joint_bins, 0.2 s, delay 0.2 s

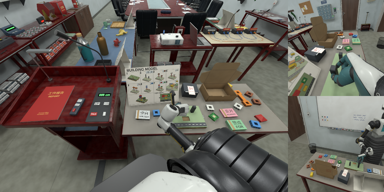R joints -16 24 108 -32 -88 147, 324 -493 114, 58 -38 -72, -55 -84 1, 5, tips 15 33 124, 15 61 125, 7 45 63, -10 43 56, -22 42 51. Torso joints 426. Base. Head -31 48. Camera 59 -43 729, 57 -35 -75, -52 -85 0

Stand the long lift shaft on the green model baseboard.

128 128 128 128 128 128 0 128 128 128 128 128 128 128 128 128 128 128 128 128 128 128 128 128 128 128 128 128
